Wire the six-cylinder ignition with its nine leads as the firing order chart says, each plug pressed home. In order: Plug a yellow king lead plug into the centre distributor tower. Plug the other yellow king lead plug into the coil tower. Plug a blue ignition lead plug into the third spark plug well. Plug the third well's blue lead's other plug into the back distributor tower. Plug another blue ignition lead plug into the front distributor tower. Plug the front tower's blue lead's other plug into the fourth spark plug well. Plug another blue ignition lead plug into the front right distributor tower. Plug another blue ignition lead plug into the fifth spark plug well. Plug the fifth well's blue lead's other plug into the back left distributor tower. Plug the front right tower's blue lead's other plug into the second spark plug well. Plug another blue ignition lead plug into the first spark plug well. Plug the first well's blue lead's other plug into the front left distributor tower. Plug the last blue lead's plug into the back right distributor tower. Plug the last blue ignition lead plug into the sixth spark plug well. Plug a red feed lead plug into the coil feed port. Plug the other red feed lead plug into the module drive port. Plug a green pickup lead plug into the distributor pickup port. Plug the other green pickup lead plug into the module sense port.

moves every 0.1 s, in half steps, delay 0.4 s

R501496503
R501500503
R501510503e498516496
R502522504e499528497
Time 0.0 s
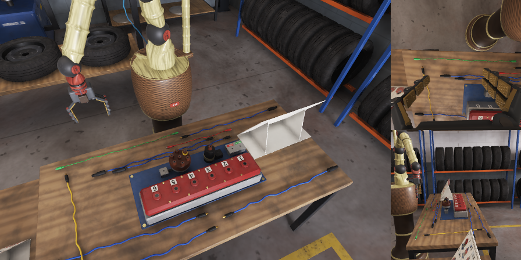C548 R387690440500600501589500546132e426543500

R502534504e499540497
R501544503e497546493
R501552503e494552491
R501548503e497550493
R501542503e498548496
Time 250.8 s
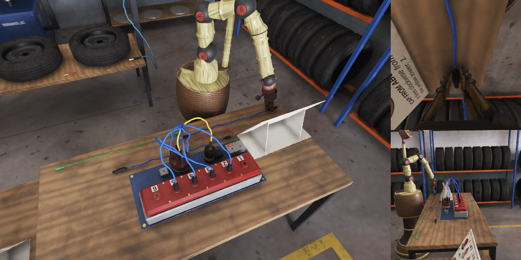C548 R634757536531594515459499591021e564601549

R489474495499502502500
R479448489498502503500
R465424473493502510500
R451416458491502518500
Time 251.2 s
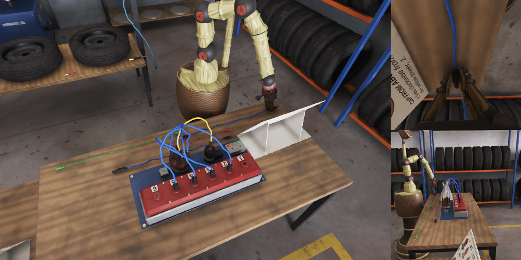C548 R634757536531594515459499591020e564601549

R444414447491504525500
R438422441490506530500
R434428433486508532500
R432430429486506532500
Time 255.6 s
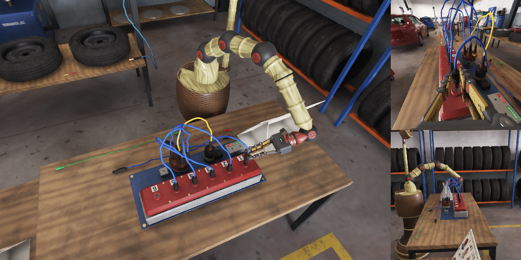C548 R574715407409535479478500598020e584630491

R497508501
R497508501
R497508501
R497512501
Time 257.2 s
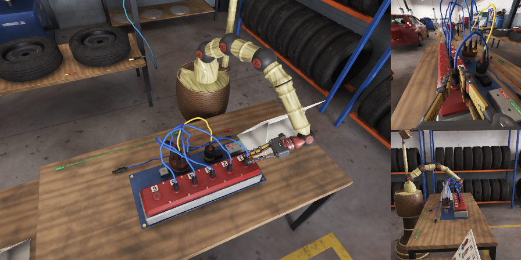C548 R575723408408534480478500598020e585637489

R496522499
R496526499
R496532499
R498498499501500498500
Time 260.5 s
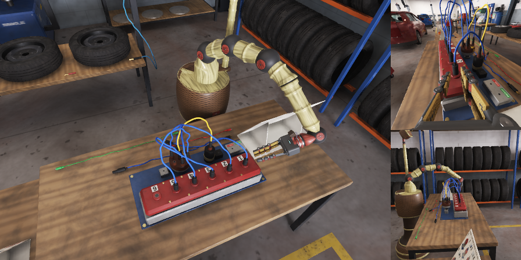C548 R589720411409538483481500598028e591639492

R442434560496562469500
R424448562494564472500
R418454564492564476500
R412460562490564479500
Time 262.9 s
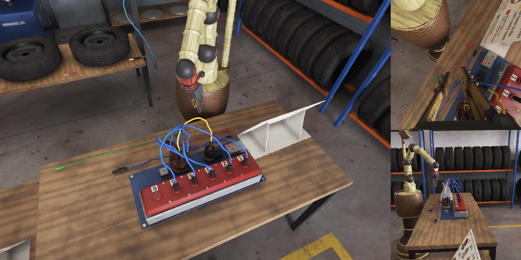C548 R508694466520595524579499438028e515574537

R417578496495564516500
R423582498497564519500
R427584495499564521500
R434590495499562521500
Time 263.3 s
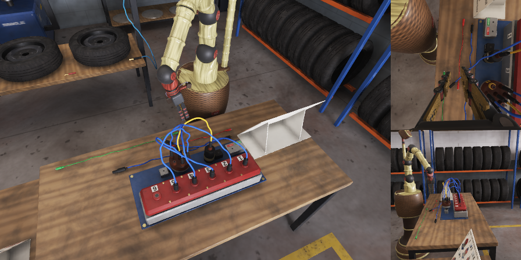C548 R489709465523597511544500410028e507577534

R444594495501558520500
R461592494502546516500
R478584493501532513500
R492566497502518508500
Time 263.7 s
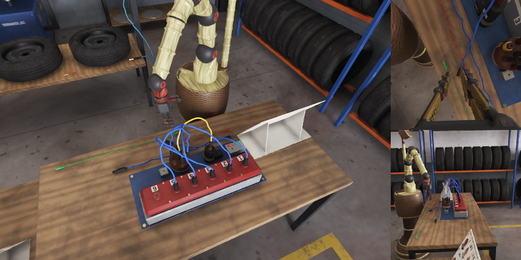C548 R472726464514599500499501400028e499583529

R501544498499508504500
R504520498498502503500
R504506501
hold
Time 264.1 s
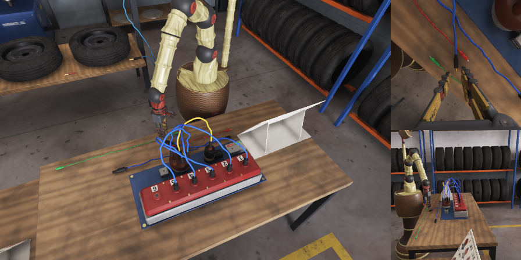C548 R463745463504600499465501406028e492592518

hold
hold
hold
hold
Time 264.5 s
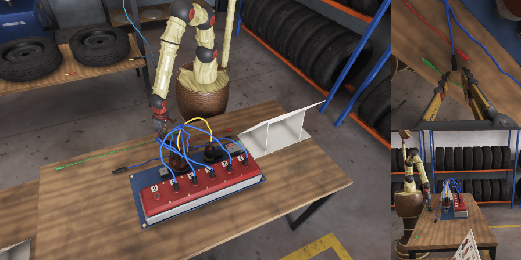C548 R463751462502600499462500408028e491595515

R503496502
hold
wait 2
R502500504502500501500
R505504503502498504500
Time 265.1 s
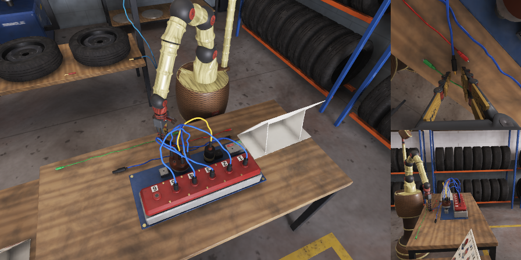C548 R464751462502600499462500408028e491595515

R506506502501498506500
R506506502503496507500
R505506503503496507500
R508508503503498507500
R508508503503498507500
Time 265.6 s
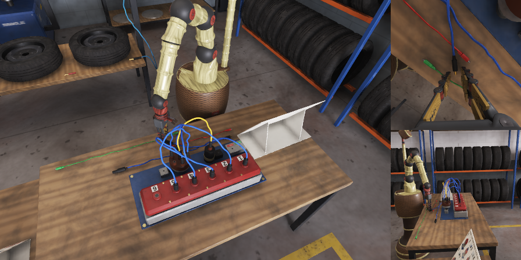C548 R464752463500600500462500407028e492596514

R506508502503498507500
R502508504
R499508504499498502500
R498508503
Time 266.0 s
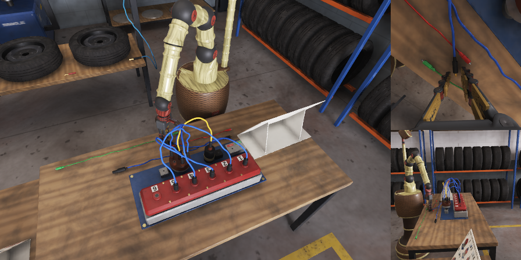C548 R465754462496600502464500407028e494597512

R498508503
R498508503
R498508503
R501496503
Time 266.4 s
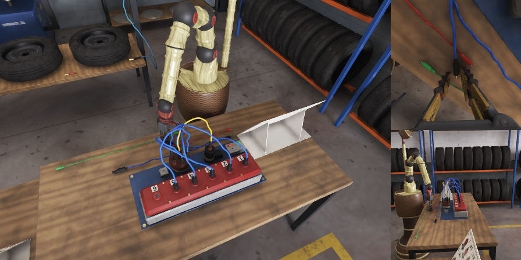C548 R466756463493600503466500406028e494598511

hold
hold
hold
hold
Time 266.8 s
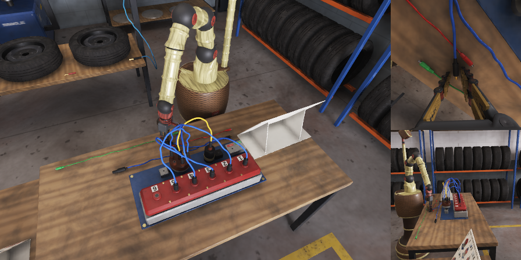C548 R465758463493600502466500406028e494599510

hold
hold
R503494502
R510494499
R517494496
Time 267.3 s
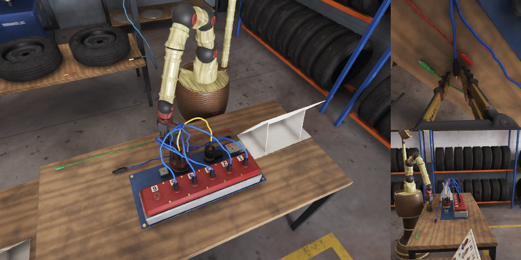C548 R465758463493600503466500406028e494599510

R522496495
R523496494
R522498495
R519498496
R514498497
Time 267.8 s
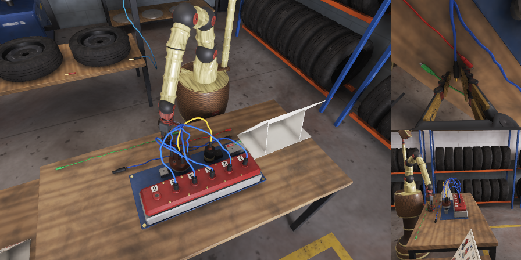C548 R468758462493600503466500406028e495599510

R508498498500500500472
hold
hold
hold
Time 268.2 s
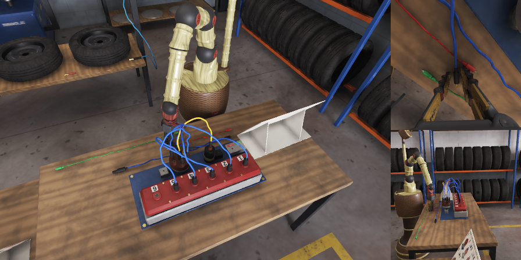C548 R472758461493600503466500406028e497599509

hold
hold
hold
hold
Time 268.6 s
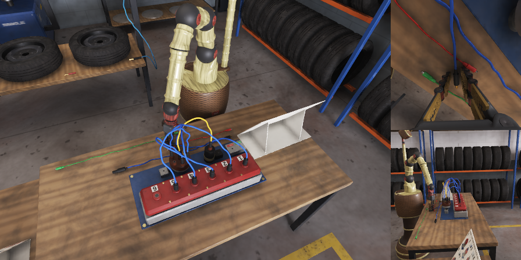C548 R472758460493600503466500406023e498599509

hold
hold
hold
hold
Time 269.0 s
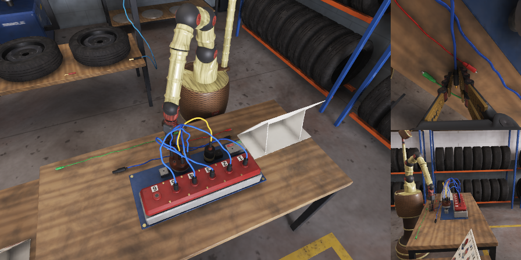C548 R472758460493600503466500406015e498599509

hold
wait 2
R502494504
R508474503499502497500
R513452502498504492500
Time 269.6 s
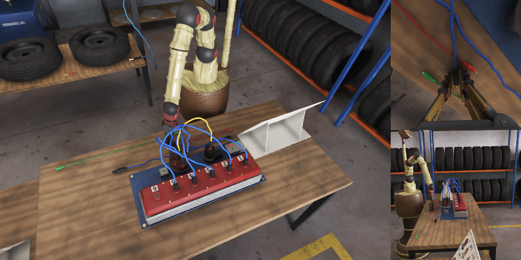C548 R472758460493600503466500406014e498599509

R517436499493510481500
R518436502488516471500
R517448504483520463500
R516460505480520461500
R517464504478522460500
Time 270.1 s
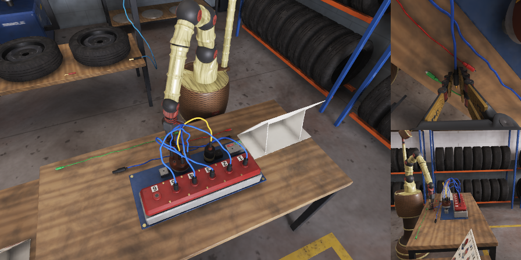C548 R474752460496600502464500407014e499596511

R519462503477524459500
R526454505474524459500
R531446504471526460500
R535440501470526462500
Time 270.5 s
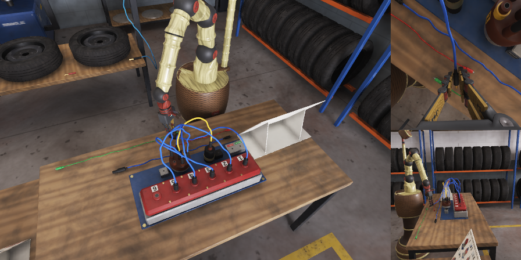C548 R478743461520597489452500412014e495590521

R535440497467528462500
R532446492466528464500
R525456490465528465500
R520462487464526467500
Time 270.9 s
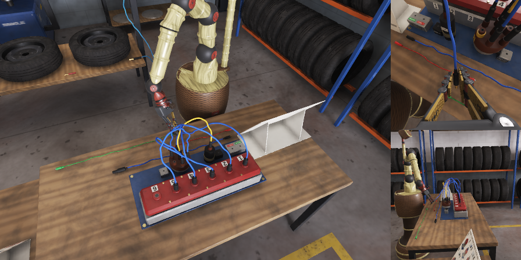C548 R483733461541585467437501422014e492589530

R517466485460526469500
R515466481459528471500
R512466474458528473500
R510462459459528476500
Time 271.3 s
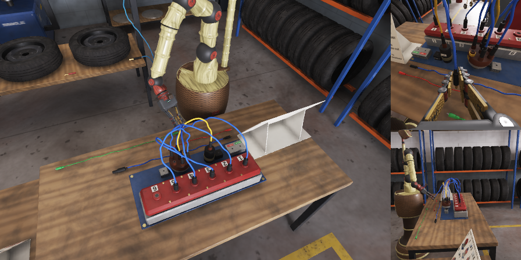C548 R489724459550563441423501436014e492590538

R506458439461526479500
R502462420473518487500
R501474407487510494500
R503494411
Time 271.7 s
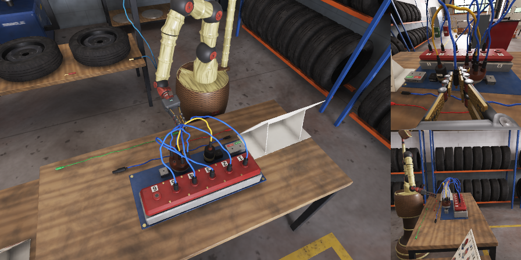C548 R492717453546533418413501451014e490596539

R507516426498502499500
R508526451
R509524472
R505514489
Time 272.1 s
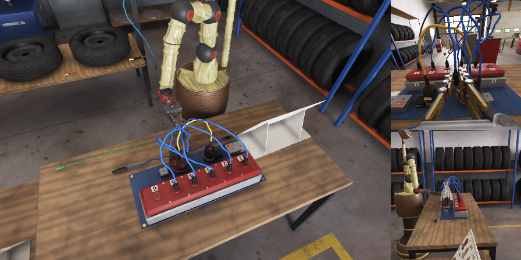C548 R493711436539517410408502460014e490603531

hold
hold
hold
hold
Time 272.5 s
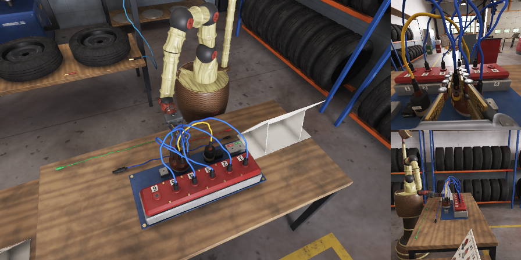C548 R494717426539516409408502461014e490608522

hold
R502500504
R503504507497500501500
R503506507
R501506506496500499500
R502504504
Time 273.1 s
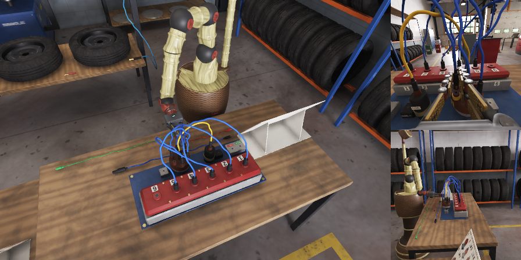C548 R494717426539516409408502461014e490609522

R502506504497500501500
R502506504
R501506503
R501508503
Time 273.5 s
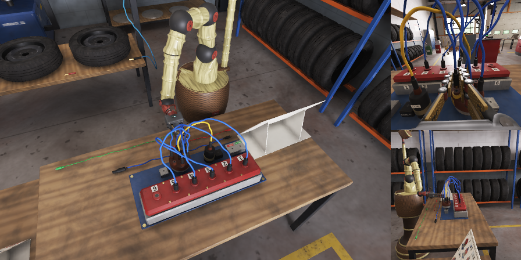C548 R495719426539515409408501461014e489611521

R501508503
R501508503
R501508503
R502510504
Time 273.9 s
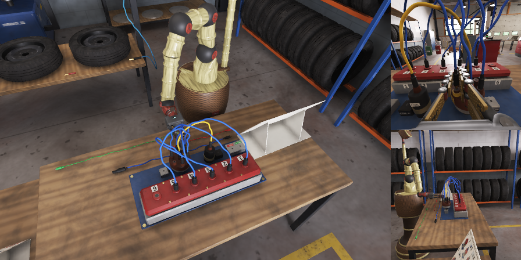C548 R495721427539514409408500461014e488613520

R502512504
R501512503
R501516503
R501518503
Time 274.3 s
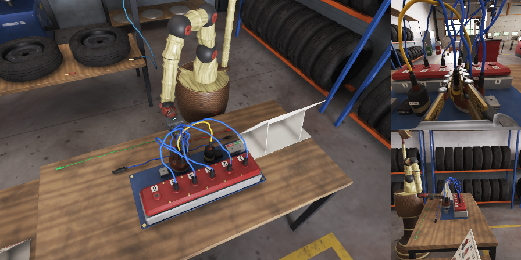C548 R495723427539513409408500461014e487615518

R502522504
R503520502
R502522501
R502498501502500501500
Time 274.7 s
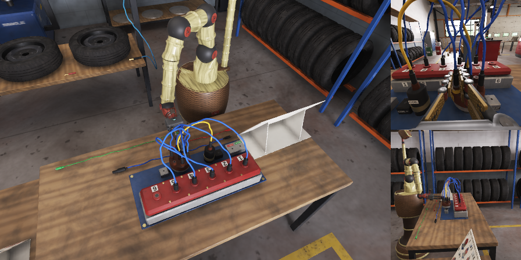C548 R495724427539512409408500461014e486617517

R502498501504500501500
hold
hold
hold
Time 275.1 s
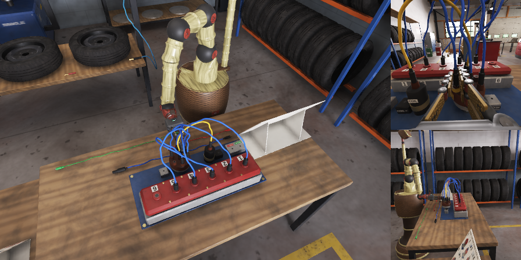C548 R494725427539511409408500461014e486618516

hold
R503494502503502502500
R503492502
R502492501502500501500
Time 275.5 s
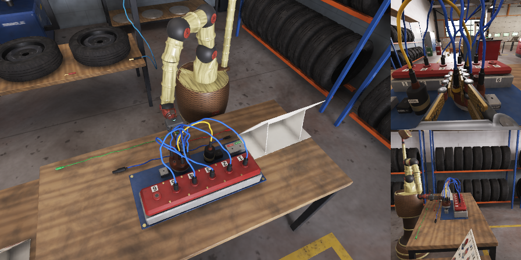C548 R494725427539512409408501461014e486617517

R501492503
hold
hold
R502502504
R502510504
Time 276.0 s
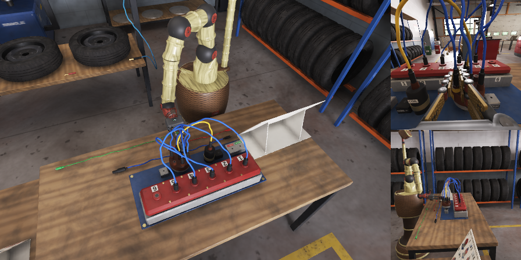C548 R495725427538514409408500462014e487616518

hold
R501510503503500499510
R502504501504500501508
R502500501
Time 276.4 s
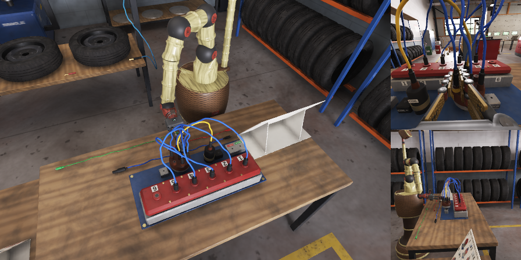C548 R495725427538514409408500461014e487616518

R503498502
hold
hold
hold
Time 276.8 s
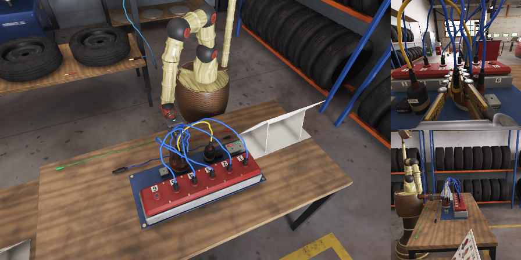C548 R495725427539512409408500461014e486617517

hold
R498496503
hold
hold
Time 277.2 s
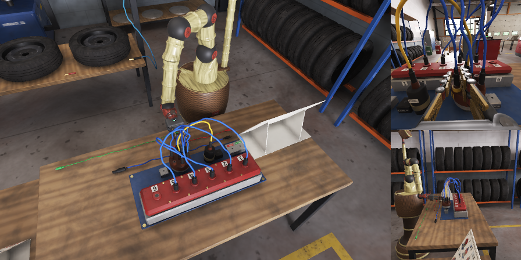C548 R495725427539514409408500461022e487616517

hold
hold
hold
hold
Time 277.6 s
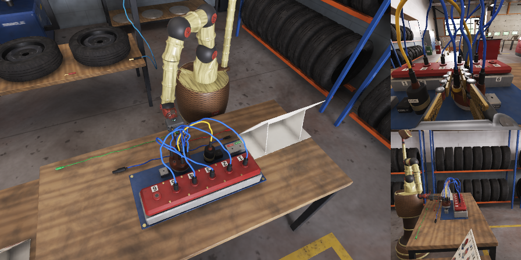C548 R495725427539514409408500461022e487616517

hold
R491492528
R482488553
R479482584502496501500
R484482602502492501500
R506486609505484503500
R531494603508474505500
R546496580515458510500
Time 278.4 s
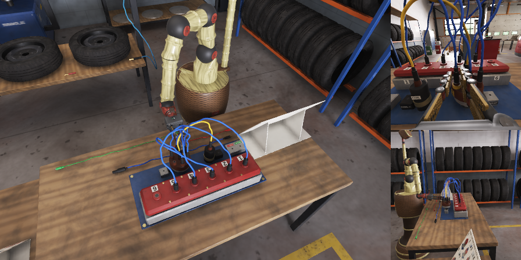C548 R493724431538514409408500461022e485615520

R548500558520444513500
R540500541520436518500
R534500536519434519507
R528498530516434523500
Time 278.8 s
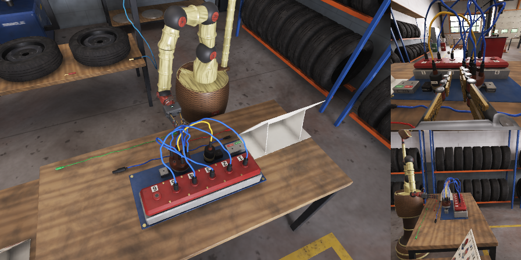C548 R493722452547518414412500452022e482609532

R527498527515436524500
R526496526512436525500
R526496526508436524500
R524496522504436527500
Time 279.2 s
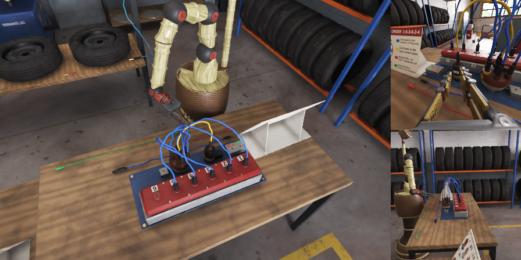C548 R502722462574534442438500421022e482603531

R522498521501436527500
R520496520500436526500
R520496520497436527500
R520496518494436524500
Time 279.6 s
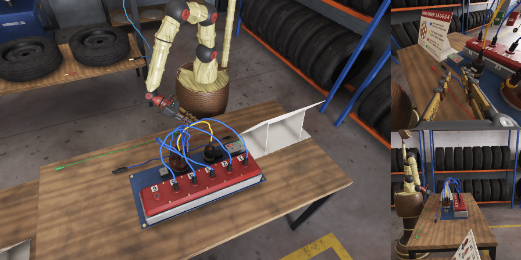C548 R507722467584551481478500402029e486599525

R521496516492436523500
R521498516489438524500
R521498516486438522500
R522498517484438518500
